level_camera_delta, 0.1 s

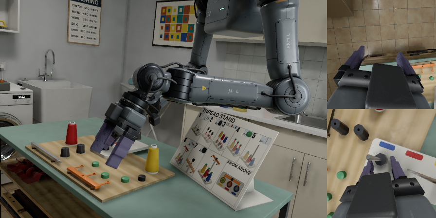R -211 427 1240, -53 84 10, 23 3 97, 51. L -114 243 635, -40 88 -25, -54 0 84, 94. Base. Camera 1280, 2 19 98, 99 -10 0

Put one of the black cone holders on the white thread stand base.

R500500500500500500503 L500500500
